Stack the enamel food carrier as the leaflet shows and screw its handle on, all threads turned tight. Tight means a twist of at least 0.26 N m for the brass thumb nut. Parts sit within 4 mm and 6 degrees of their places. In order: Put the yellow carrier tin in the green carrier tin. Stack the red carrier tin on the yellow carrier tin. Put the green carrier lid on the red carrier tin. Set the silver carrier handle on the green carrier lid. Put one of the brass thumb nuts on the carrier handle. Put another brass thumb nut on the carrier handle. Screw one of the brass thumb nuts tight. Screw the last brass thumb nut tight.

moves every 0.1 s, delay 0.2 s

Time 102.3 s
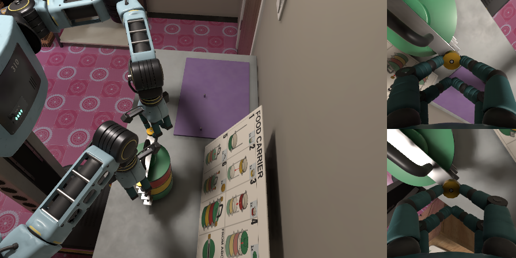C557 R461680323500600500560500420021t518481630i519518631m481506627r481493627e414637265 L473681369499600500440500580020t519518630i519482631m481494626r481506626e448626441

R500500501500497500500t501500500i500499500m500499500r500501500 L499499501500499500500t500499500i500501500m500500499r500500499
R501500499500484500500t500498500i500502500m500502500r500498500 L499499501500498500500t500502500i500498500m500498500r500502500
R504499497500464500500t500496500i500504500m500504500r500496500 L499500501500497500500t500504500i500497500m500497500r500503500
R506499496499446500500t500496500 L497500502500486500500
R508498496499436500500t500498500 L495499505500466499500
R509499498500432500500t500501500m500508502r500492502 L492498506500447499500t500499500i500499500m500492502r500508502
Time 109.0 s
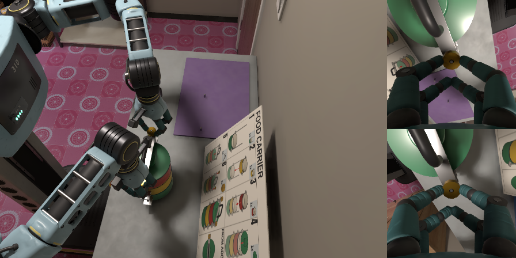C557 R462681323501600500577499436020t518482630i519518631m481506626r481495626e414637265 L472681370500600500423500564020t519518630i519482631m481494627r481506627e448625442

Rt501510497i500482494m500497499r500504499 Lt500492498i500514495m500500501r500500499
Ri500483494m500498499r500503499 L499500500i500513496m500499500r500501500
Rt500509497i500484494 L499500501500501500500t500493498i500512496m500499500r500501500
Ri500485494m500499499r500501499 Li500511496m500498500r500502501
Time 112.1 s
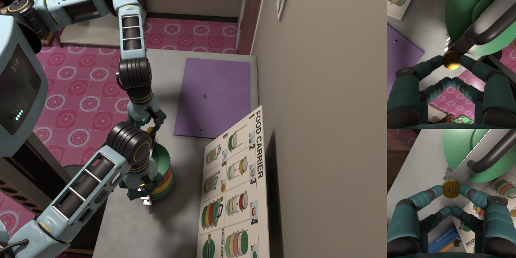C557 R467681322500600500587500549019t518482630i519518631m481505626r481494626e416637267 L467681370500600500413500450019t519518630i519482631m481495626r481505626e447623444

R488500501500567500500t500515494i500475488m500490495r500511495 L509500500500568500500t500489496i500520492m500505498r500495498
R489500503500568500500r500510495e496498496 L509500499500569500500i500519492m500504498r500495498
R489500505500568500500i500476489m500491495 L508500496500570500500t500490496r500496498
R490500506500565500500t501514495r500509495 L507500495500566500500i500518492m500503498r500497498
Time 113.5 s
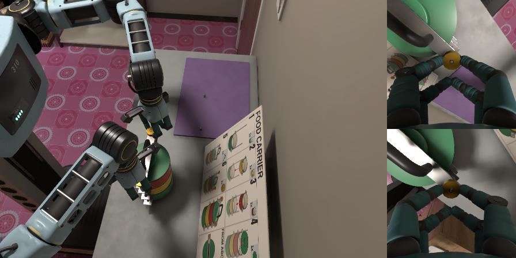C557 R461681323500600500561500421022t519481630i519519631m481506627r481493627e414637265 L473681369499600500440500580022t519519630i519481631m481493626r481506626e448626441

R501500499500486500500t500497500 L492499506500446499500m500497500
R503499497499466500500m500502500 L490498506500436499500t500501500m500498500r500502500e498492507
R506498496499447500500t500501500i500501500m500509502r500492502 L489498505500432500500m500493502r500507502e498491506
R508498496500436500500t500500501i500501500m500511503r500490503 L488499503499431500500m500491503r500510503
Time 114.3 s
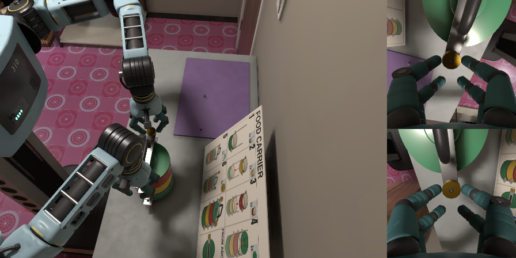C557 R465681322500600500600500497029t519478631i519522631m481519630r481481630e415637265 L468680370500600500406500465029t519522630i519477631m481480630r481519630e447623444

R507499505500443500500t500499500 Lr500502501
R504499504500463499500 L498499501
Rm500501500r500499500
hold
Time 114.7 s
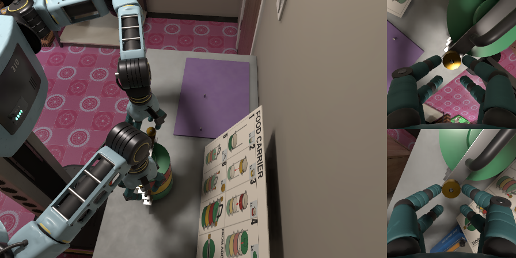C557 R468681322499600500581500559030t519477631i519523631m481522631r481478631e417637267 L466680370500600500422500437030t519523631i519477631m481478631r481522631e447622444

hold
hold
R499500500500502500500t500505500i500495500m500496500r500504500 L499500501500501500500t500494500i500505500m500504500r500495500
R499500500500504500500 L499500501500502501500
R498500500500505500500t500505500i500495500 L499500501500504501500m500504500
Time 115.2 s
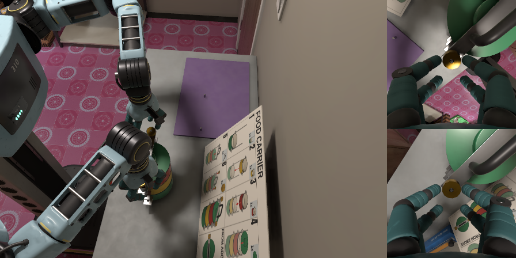C557 R468680323500600500577500563030t519477631i519523631m481523631r481478631e416638267 L466680370500600500422500437029t519523631i519477631m481478631r481523631e447622444

R498500500500509500500t500505499i500493498m500494499r500506499 L500500501500508500500t500495498i500506498m500505498r500494498
R495500499500525500500t500515494i500477490m500479491r500521491 L503501502500526500500t500488495i500517493m500515494r500484493
R493501498500544500500t500523488i500465480m500468482r500532482e496498496 L506501504500545500500t499483492i500525488m500522490r500478489
R490500498500558500500t500520490i500470484m500477487r500523487 L508501504500559500500t499486494i500522490m500516493r500484492
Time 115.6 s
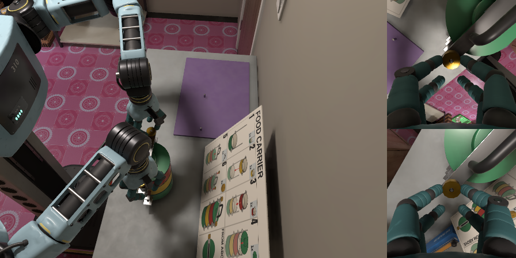C557 R468681322500600500582500557022t519481631i519519631m481516630r481484630e416638267 L466681370500600500419500442022t519519631i519480631m481483630r481516630e447623444

R489500499500565500500t500516493i500475488m500490495r500510495 L509500502500566500500t500486495i500522491m500508497r500492497e501504498
R489499501500567501500t500514495i500477490m500493497r500507497 L510500500500568500500i500520492m500506498r500495498
R489499503500568501500t500513495i500478491m500494497r500506497 L510500498500569500500t500488496i500519493m500505499r500495499
R490500505500568500500i500479491r500506497 L509500496500569500500i500518494m500504499r500496499
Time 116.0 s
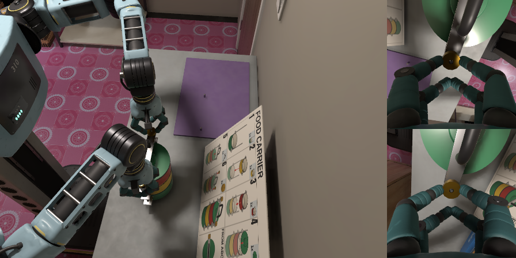C557 R465681322500600500599500488020t519482630i519518630m481506626r481494626e414637265 L470681371500600500401500512020t519518630i519481630m481493626r481505626e448624444

R491500506500564500500t500513495i500480491m500494497 L508500495500565499500t500489497i500517494m500503499r500497499
R493500505500546500500i500480492r500505498 L505500496500547499500t500490497i500515495m500501499r500499499
R496499503500526500500m500495498 Lt500491497i500513496m500499500r500501500
L500500499500510500500t500493498i500511497m500498501r500502501
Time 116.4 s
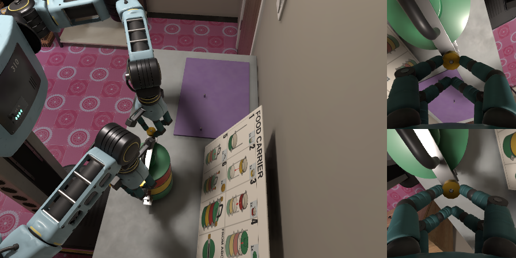C557 R462681323500600500572500431020t519482630i519518630m481506626r481494626e414638265 L472681369500600500429500570020t519518631i519481631m481493627r481506627e448626442

Rt500512496 Li500510497m500497501r500503501
Ri500481492
Lt500494498r500502501
R499500500500499500500t500506498i500490497m500497499r500503499 L499500501500499500500t500497499i500505499m500500501r500500501
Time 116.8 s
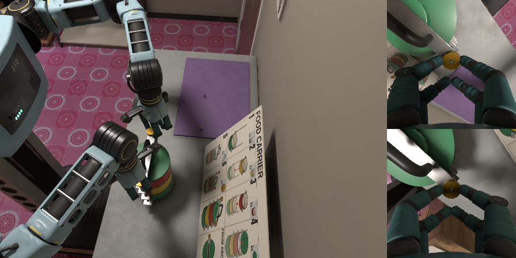C557 R462681323500600500561500421020t519482630i519518630m481506626r481494626e414638265 L473681369500600500440500580021t519518631i519481631m481490628r481509628e448626441

R499500500500497500500t500501500i500500501m500500499r500500499 L499500501500497500500t500499500i500500501m500501500r500499500
R501499499500485500500t500498500i500502500m500502500r500498500 L497500502500485500500t500502500i500498500m500499500r500501500
R504499497500465500500t500497500i500504500m500504500r500496500 L495500504500465500500t500504500i500496500m500496500r500504500
R506499496500447500500 L492499506500446500500t500504500r500504500
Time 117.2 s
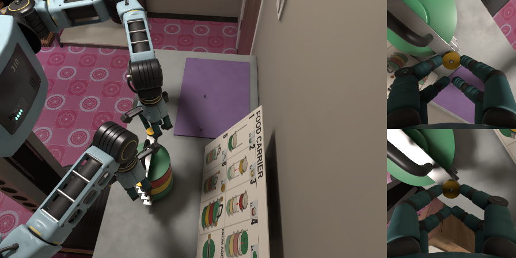C557 R462681323500600500565500424024t519480631i519520631m481507626r481493626e414638265 L473681369500600500436500577024t519519631i519480632m481490628r481509628e448626441

R508499496500436500500 L490499506500436500500e498493507
R509499497500432500500i500500499 L489498505500432500500t500501500i500500499m500494501r500506501
R509499499500431500500e506496505 L488499503500431500500m500493502r500508502
R510499501500431500500i500499500m500506502r500494502 L488499500500430500500i500501500m500493502r500508502
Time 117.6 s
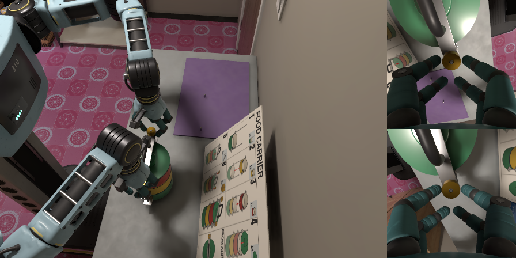C557 R464681322500600500598500478028t519478631i519522631m481511627r481490626e414638265 L470681370500600500403500523030t519523631i519477631m481486629r481513628e448624444

R509499504500431500500i500501500m500509503r500491503 L488499498500430500500i500500501m500495502r500506502
R507499504500443500500i500501501m500510504r500490504 L491499497500442500500m500496501r500504501
R504499503500464499500 L494500498500463500500
Rt500499501r500496502
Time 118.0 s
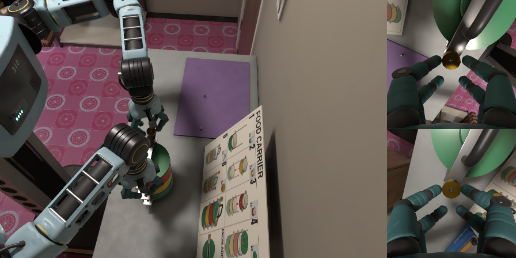C557 R468681322499600500586501551028t519478631i519522630m481518629r481482629e416637267 L467681370500600500414500449030t519523631i519477631m481479631r481521631e447623444

Rm500503501r500497501
hold
hold
R499500501499500500500t500506500i500495500m500495500r500505500 L499499501500501500500t500495500i500506499m500505500r500496500
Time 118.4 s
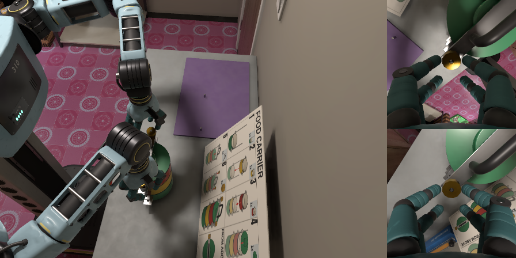C557 R468681322500600500578500563030t519477631i519523631m481522631r481478631e416637267 L466681369500600500423500437030t519523631i519477632m481477631r481522631e447623444

R499500502r500505500 L499499502500502499500
R499500502500501500500t500503500i500498500m500498500r500502500 L499499502500503499500t500495500m500505500r500496500
R498499501500506500500t500507497i500490497m500491497r500509497 L500500502500508500500t500496498i500508497m500507498r500494498
R495500499500525500500t500513495i500481493m500482493r500518493 L502500503500525500500t500487494i500522491m500519491r500481492e500500501
R492500498500545500500t500515494i500479491m500480491r500519491 L506500504500545500500t500480490i500532483m500528484r500472485
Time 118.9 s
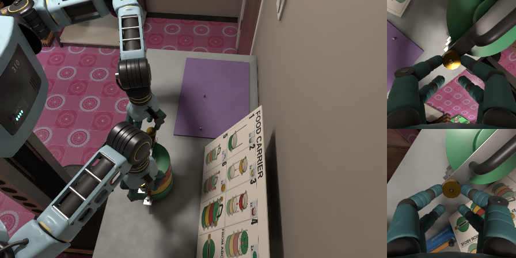C557 R468681323500600500578500563024t519480632i519520631m481518631r481482631e417637267 L466681370500600500421500439023t519519631i519480631m481482631r481518631e447623444

R490500498500560500500t500513495i500481492m500488495r500512495 L508500504500560500500t500482492i500529485m500520489r500479489
R489500499500566500500t500512496i500482494m500495499r500505499 L509500503500566500500t500482493i500529486m500513494r500487493
R488500502500568500500t500510497i500485495m500498500r500502500 L510500501499568500500t500483494i500528488m500511495r500488495
R489500503500569500500t500509497i500487496m500499500r500501500 L509500499499569500500t500484494i500527488r500489495
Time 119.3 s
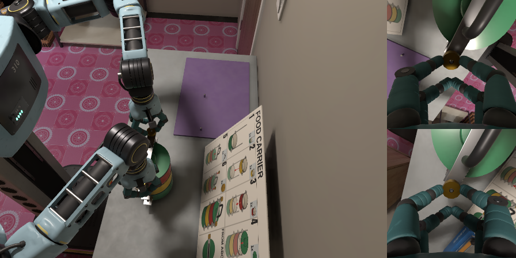C557 R466681322500600500598500519020t518482631i519518631m481506627r481494626e415637266 L468681371500600500401500483020t519518630i519482630m481495625r481506626e447624444

R489500506500570500500t500507498i500489497m500502501r500498501 L509500496500569500500t499485495i500525489m500509496r500490496
R491500507500566500500t500506498i500492497m500504501r500496501 L507500495500566500500t499486495i500523490m500508496r500492496
R493500506500548500500t500505499i500493498m500505502r500495502 L505500496500548500500t500487496i500522491m500506497r500494497
Rt500504499i500494498m500505501r500495501 L502500498t500489496i500520492m500504498r500496498e500499497
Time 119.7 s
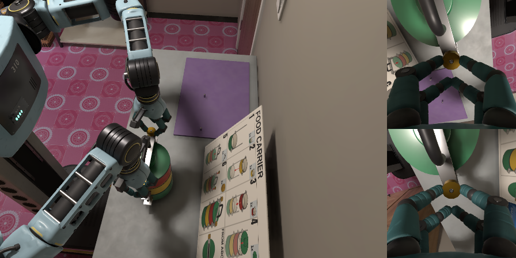C557 R463681322500600500583500444021t518482631i519519631m481508628r481492628e414638265 L472681370500600500418500557020t519518630i519482631m481495626r481506627e448626442

Rt500505499i500492498m500502501r500498501 Lt500490497i500518493m500503499r500497499
R499500501500503500500i500491498m500499500r500501500 Li500517494m500502499r500498499
Rt501508498i500489497m500496499r500504499 Lt500491497i500516494
Lm500501500r500499500
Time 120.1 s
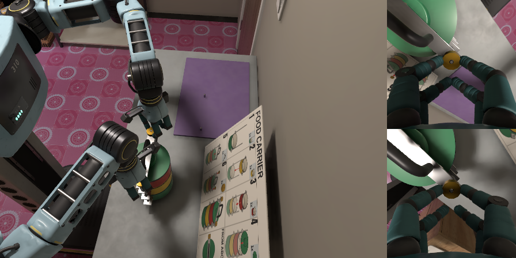C557 R461681323500600500561500421022t518481631i519519631m481512629r481488629e414638265 L473681369500600500440500580020t519518630i519482631m481494627r481507627e448626442

Rt500507498i499491497m500499499r500501499 Lt500492498i500515495
R499500501500499500500t500503499i500495499m500501500r500499500 L499500501500499499500t500496499i500508498m500501500r500499500
R500500500500497500500t499500500i500499500 L499500501500498499500t500499500i500501500m500501500r500499500
R501499499500485500500t500498500i500502500m500504501r500496501 L497499503500485500500t500502500i500498500m500498500r500502500
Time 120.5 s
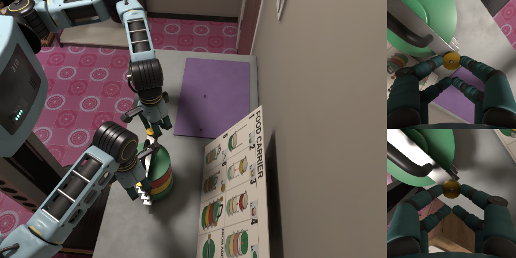C557 R461681323500600500561500421021t518482631i519519631m481509628r481491628e414638265 L473681369500600500440500580021t519518631i519481631m481493627r481507627e448626442

R504499497500465500500t500496500i500504500m500505501r500495501 L495499505500465500500t500504500i500496500m500496500r500504500
R506498496500447500500t500495500i500505500m500506501r500494501e503497503 L492499506500446500500
R508498496500436500500i500503500e503495502 L490499506500436500500
R509499497499432500500t500499500i500501500m500507501r500493501 L489499505500432500500m500492502r500508502
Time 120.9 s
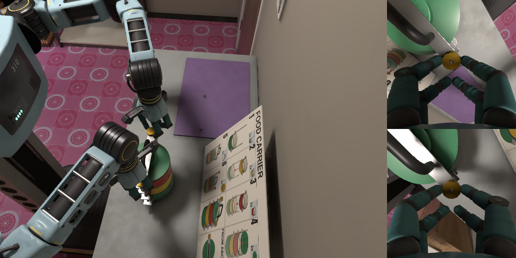C557 R462681323500600500577500436028t518478631i519522631m481513629r481487629e414638265 L472681370500600500424500565027t519522631i519478631m481491627r481510628e448625443

R509499499499431500500i500499500m500507501r500494501 L488499503500431500500m500490503r500509503
R510499501500431500500m500506501r500494501 L488498500500430500500m500490503r500509503e499492500
R509499503500431500500r500496501 L488499498500430500500m500493502r500506502e499491499
R507500504500443500500 L490500497500442500500r500504501e499491498
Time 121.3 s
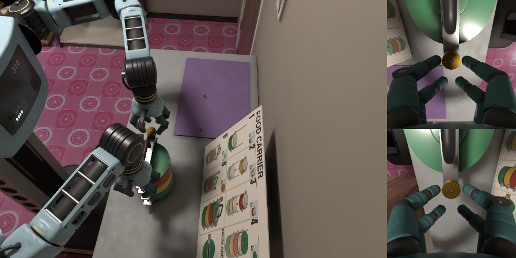C557 R466681322500600500600500507032t518476631i519524631m481520630r481480630e415637266 L469681371500600500400500494030t519523631i519477631m481483629r481517630e447624444

R504500503500463499500 L493500498500463500500e500497497
Lm500498500r500502500e500499499
hold
R499499501
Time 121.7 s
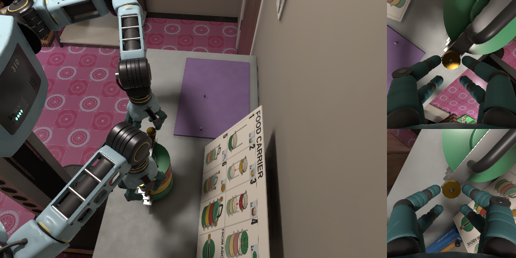C557 R468681323500600500579500561031t518476631i519523631m481522631r481478631e416636267 L466681370500600500421501439030t519523631i519477631m481478631r481522631e447622444

hold
Rt500506500i500494500m500496501r500504501 Lt500496500i500506500m500504500r500495500
Rr500504501 L500500501500501500500
Rt500505500m500496500r500505500 L500500501499502500500t500496500
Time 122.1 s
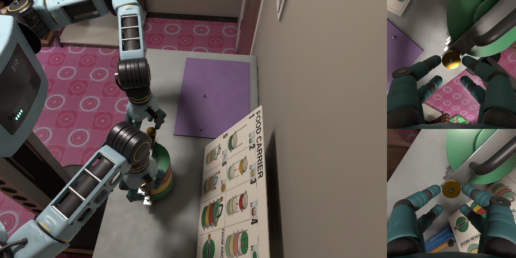C557 R468681323500600500577500564028t518478631i519522631m481522631r481478631e416636267 L466681370500600500423500437028t519522631i519478631m481477631r481522631e447622444

R498499501500502500500t500506498i500490497m500491497r500510497 L500500501499504500500t500499500i500502499m500501500r500499500
R498500500500507500500t500513494i500480491m500482492r500519491 L501500502500508500500t500490496i500517493m500515495r500485494
R495500499500525500500t500514494i500478490m500481492r500519491 L503501503500525500500t500480491i500531484m500528486r500471485
R492500498500545500500t500511496i500482493m500491496r500509496 L506501504500545500500t500477489i500535480m500531483r500469482
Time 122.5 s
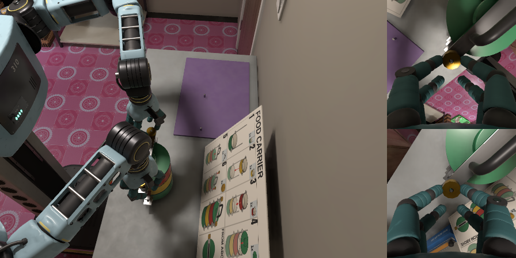C557 R468681323500600500579500562021t518482631i519519631m481512629r481489629e416636267 L467681370500600500420500440022t519519631i519481631m481483630r481516630e447622444

R490499498500560500500t501509497i500484494m500498500r500502500 L508500503500560500500t500480491i500532483m500517490r500483490
R488499499500567500500i500485494r500501500 L509500502500566500500t500481493i500530485m500515493r500486493
R488500501500569500500m500499499 L510500500500568500500t500482493i500528487m500513494r500488494
R488500503500570500500t500508498i500487495m500500499r500500499 L510500498500569500500t500484494i500527488m500511495r500489495
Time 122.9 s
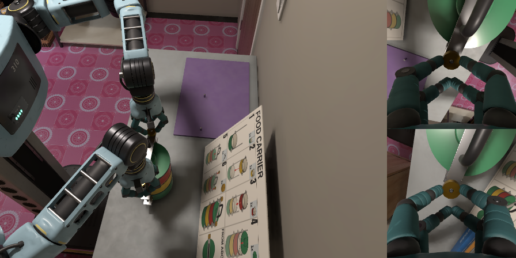C557 R465681322500600500600500499021t519481631i519518631m481507627r481493627e415637266 L470681371500600500400500502020t519518630i519482631m481494626r481505626e448624444

R489500505500570500500r500499500 L509500496500569500500t500485494i500525489m500509495r500491495
R490499507501567500500 L507500495500565500500t500486496i500523491m500507497r500493497e501503492
R493499506501549500500t500508497i500486495m500499500r500501500 L505500496500547500500t500487496i500521492m500506497r500494497
L502500498500527500500t500488496i500520492m500505498r500495498
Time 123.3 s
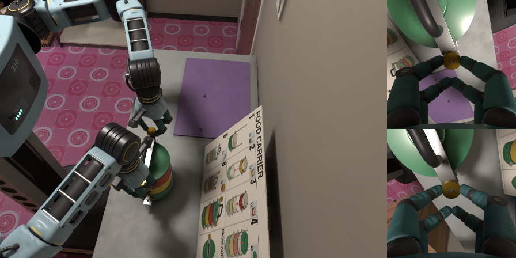C557 R462681323500600500577500436021t518481631i519518631m481508627r481493627e414637265 L472681370500600500423500564020t519518630i519482631m481494627r481505626e448626442

Lt500489496i500518493m500503498r500497498
Lt500490497i500516494m500501499r500499499
Rt500509497i500485494m500498499r500502499 Lt500491497i500515495r500499500
Ri500484494m500497499r500503499 Lm500501500r500499500
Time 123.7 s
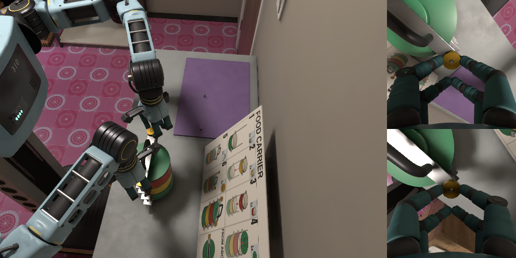C557 R461681323500600500560500420021t518481631i519518631m481508627r481493627e414638265 L473681369499600500441499580020t519518630i519482631m481493627r481506627e448626441

R499499501500499500500t500505498i500492497m500499499r500501499 L498500501500499499500t500496499i500507498m500501500r500499500
R499499500500497500500t501500500i500501500m500501500r500499500 L498500501500497499500t500499500i500501500m500501500r500500499
R501499499500485500500t500498500i500502500m500503500r500497500 L497500503500484500500t500502500i500498500m500498500r500502500
R503499497500465500500t500496500i500504500m500505501r500495501 L495499505500464500500t500504500i500496500m500496500r500504500
R506498496500446500500 L492499506500446500500
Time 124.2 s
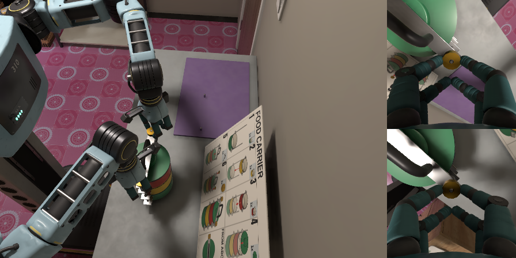C557 R461681323500600500563500423024t519480631i519520631m481508627r481492627e414638265 L473681369500600500437500577023t519520631i519480631m481492627r481507627e448626442

R508499496500436500500 L490499506500436500500
R509499497500432500500t500500501m500507502r500492502e504496503 L489499504500432500500m500493502r500508502
R510499499500431500500m500509503r500491503 L488499502500431500500m500491503r500510503e498492504
R510499501500430499500m500509503r500491503 L488499500500431500500m500491503r500510503
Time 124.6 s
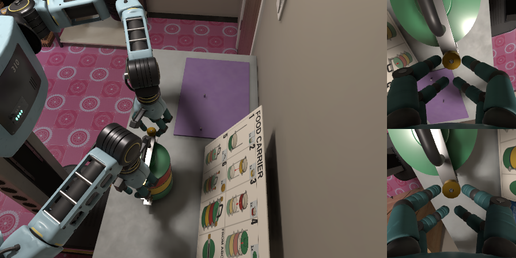C557 R464681322499600501597501477030t519477631i519523631m481513628r481487628e414638265 L470681371500600500403500523030t519523631i519477631m481487628r481511627e448625444

R510499503500430499500r500494502 L488499498500431500500m500494502r500507502
R507500504500442499500t500499500r500496501 L491500498500442500500m500496501
R504500503499463500500m500502500 L494500499500463500500r500503501
hold
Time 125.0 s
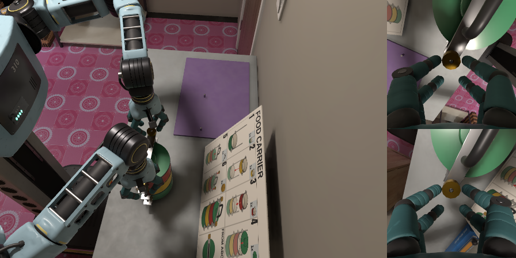C557 R468681322500600501586500551030t519477632i519523631m481521631r481478631e416637267 L467681370500600500414500450030t519523631i519477631m481479631r481521630e447622444

R500499501m500501500
hold
hold
R499499501501501499500t500506499i500495500m500496500r500505500 L499499500t500496500i500505500m500504500r500495500
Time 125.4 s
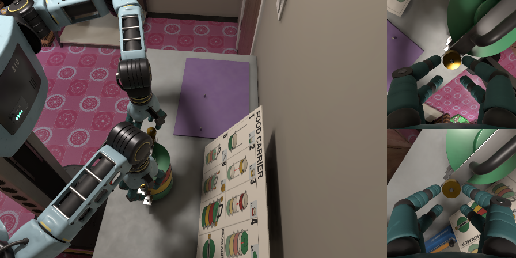C557 R468681323500600500578501563031t519477632i519523631m481523631r481478631e417637267 L466681370500600500422500437030t519523631i519477631m481478631r481523631e447622444

R498500501501502499500 L499499500500501500500
R498500500501504499500t500505500i500495500m500496500 L499499500499503499500t500496500i500505500m500504500
R497500500500508500500t500503499i500496499m500496499r500504499 L500500501499508499500t500496499i500508497m500507498r500493498
R495500499500526500500t500511496i500483493m500484494r500516494 L503500503500525500500t500486494i500524489m500522490r500478490
R493501498500545500500t500519492i500471486m500474487r500526487 L506500504500545500500t500477489i500536479m500533481r500467481
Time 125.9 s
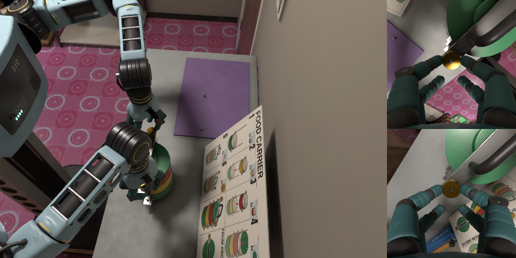C557 R468681322500600501579499561023t518481631i519520631m481519631r481482631e416637267 L467681370500600500421500439023t519519631i519480632m481482631r481518631e447622444

R490500498500559500500t500518492 L508500503500559500500t500480491i500533482m500524486r500476486
R489500499500566500500t500518493i500474488m500487494r500513493 L509500502500566500500i500531484m500516492r500484491
R488500501500568500500t500516494i500477490m500491496r500509496 L509500500500568500500t500483493i500529486m500513493r500487493
R489500503500569500500t500514495i500479491m500493497r500507497 L509499498500569500500t500484494i500527488m500511495r500488494e501503495
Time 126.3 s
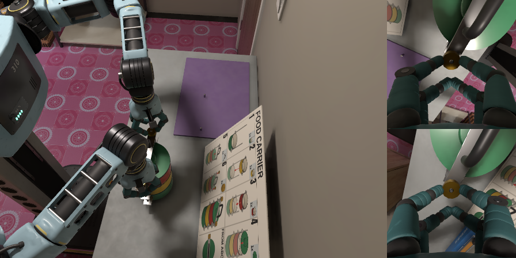C557 R465681322501600500600499507020t518482630i519518630m481506626r481495626e415637265 L469681371500600500400500492019t519518630i519482630m481495626r481505626e448624444

R490500505500569500500t500513496i500481493m500494498r500506498 L508500496500569500500t500485495i500525489m500510495r500489495
R491500507500565500500t501512496i500482493m500496498r500505498 L507500494500565500500t500486495i500524490m500509496r500491496
R493500505500547500500t501511496i500483494m500497499r500504498 L505500495500547500500t500487495i500523490m500508496r500492496
R496500504500526500500t500510497i500485495m500498500r500502499 Lt500488496i500521492m500506497r500493497
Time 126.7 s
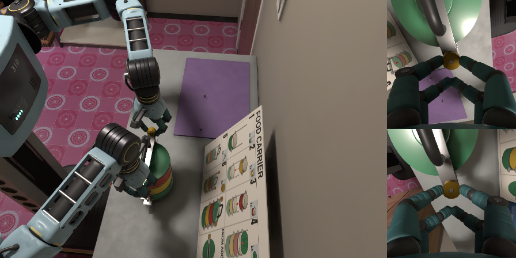C557 R463681323501600500582499443020t518482631i519518631m481506627r481494627e414638265 L472681370500600500418500557020t519518630i519482631m481494626r481506626e448626442

Rt500509497i500486495m500499500r500501499 Li500519493m500505498r500495498
R499500501i500487496m500499500r500501500 L499500500500503500500t500489496i500518493m500504498
Rt500508498i500488496m500501500r500499500 Lt500489497i500517494m500504499r500496499
Lt500490497i500516494m500503499r500497498
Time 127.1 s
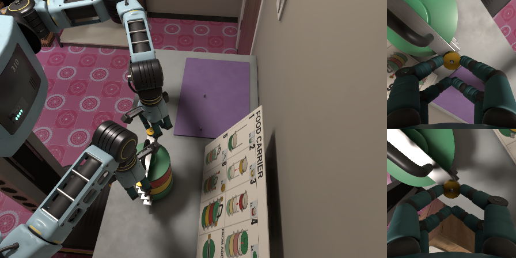C557 R461681324501600500560499420021t518482630i519519631m481507627r481493627e414638265 L473681369500600500439500579020t519518630i519482631m481494627r481506627e448626441

Rt500507498 Lm500502499
R499500500500499500500t500504499i500494498 L499500501500499499500t500495498i500508497m500501499r500499499
R499500500500497500500t500500499i500501500m500499500 L499500501500497499500t500499500i500501500m500500499r500500501
R501500499500485500500t500498500i500502500m500502500r500498500 L497499502500485500500t500502500i500498500m500498500r500502500
R503499497500465500500t500496500i500504500m500504501r500496501 L495499504500465500500t500504500i500496500m500496500r500504500
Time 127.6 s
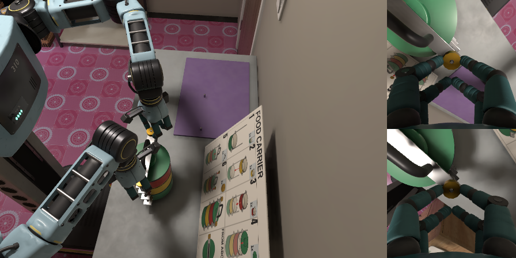C557 R461681323501600500562500421023t518481631i519520631m481508627r481492627e414638265 L473681369500600500438500578022t519519631i519481631m481493627r481507628e448626441

R506498495500447500500t500496500m500504500 L492499506500447500500
R508498496500436500500m500503500r500497500 L490498506500436500500
R509499497500432500500t501500500i500501500m500508502r500492502e504496503 L489498505500432500500m500497501r500503501
R510499500500431500500t500501500m500509502r500490502 L488499503500431500500t500499500m500492502r500508502e498492504
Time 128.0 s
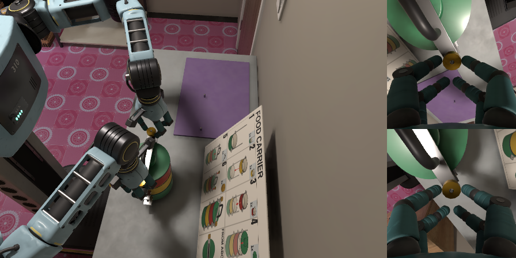C557 R463681322500600500591500459030t518477631i519523631m481512628r481489628e414638265 L471681370500600500409500541029t519523630i519478631m481489627r481510627e448625443

R510499501500430499500t500500501m500509502r500491502 L488500500500430500500t500500501m500491503r500510503
R510499503500430499500m500506502r500494502 L489500498500430500500m500491503r500509503
R507500504500442499500r500496501 L491500497500442500500r500506502
R504500503499463500500m500502501 L494500498500463500500m500496501r500504501
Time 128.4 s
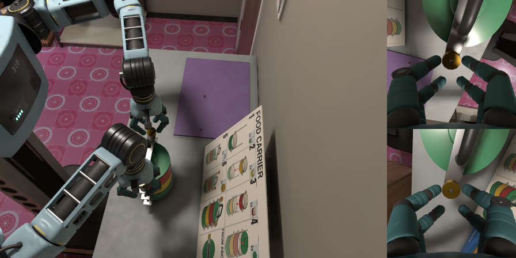C557 R467681322500600501594499535030t518477631i519523631m481521630r481479630e415637266 L468681370500600500407500464030t519523631i519477631m481481630r481519630e447623444

hold
R500499501 L498499501
hold
hold
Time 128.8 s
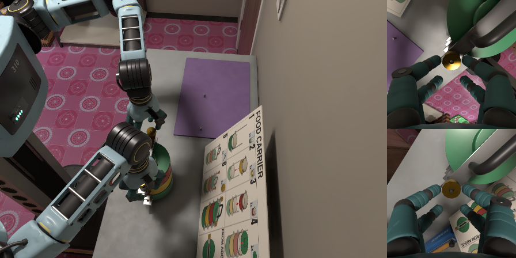C557 R468681323500600500577500563031t518477632i519523631m481522631r481477631e416637267 L467681369500600500423500437030t519523631i519477631m481478631r481522631e447622444

Rt500506499i500495500m500495500r500504500 Lt500494499i500505500m500504500r500495500
R499500500501501499500
R498500500501503499500t500505500i500495500 L499500501500502499500t500495500
R498500500500508500500t500502499i500497499m500497499 L499500502500507499500t500496499i500507498m500506499r500494498
R495500499500525500500t500511496i500484494m500485494r500515495 L502500503500526500500t500486494i500522491m500520492r500480491
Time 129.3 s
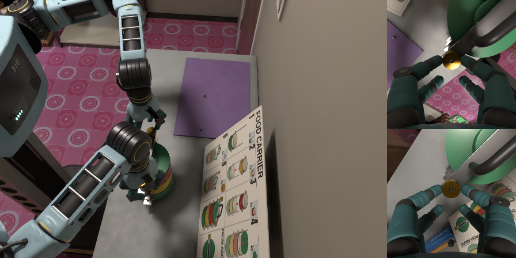C557 R468681323500600501578499563024t519480631i519520631m481519631r481480631e416637267 L466681370500600500423500437023t519519631i519480631m481481631r481519631e447622444

R493501498500545500500t500518492i500472487m500474487r500526488 L506500504500546500500t500478489i500534482m500531483r500469483
R490500498500560500500t500519491i500471485m500476487r500525487 L509500504500561500500t500481491i500530485m500522488r500478488
R488500499500567500500t500519493i500473487m500486493r500514493 L510500503499567500500t500485494i500526488m500510495r500490495
R488500501500569500500t500516494i500476489m500490496r500510495 L510500501500569500500t500487495i500523490m500507497r500493497e501504498
